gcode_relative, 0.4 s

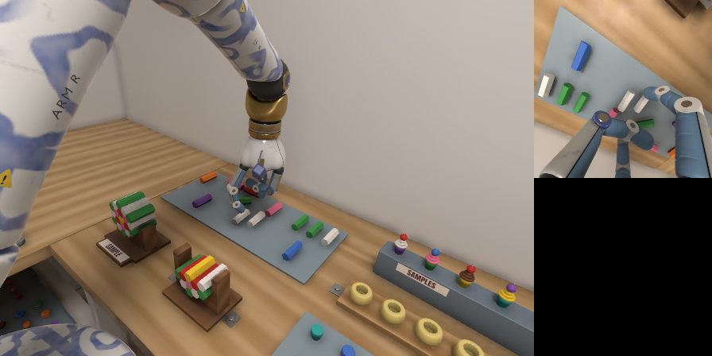R 560 8 898, -2 -1 -100, 10 99 -1, 58, tips 0 29 102, 36 21 146, -36 21 146. Base. Camera 81 -240 1252, 79 39 -48, 47 -88 7

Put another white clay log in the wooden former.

G91 G1 X13.6 Y1.8 Z-19.9 A0.0 B0.0 C0.0 S58.5
